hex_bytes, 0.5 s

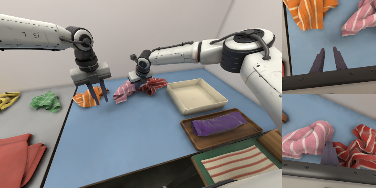R -30 417 521, -20 91 37, 88 0 48, 0. L -184 340 336, 0 100 0, 88 0 48, 29. Base. Head -15 42. Camera 439, 0 67 74, 100 0 0

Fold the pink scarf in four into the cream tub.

8007EF836800800800FFF800800800800800800C50800800800800800
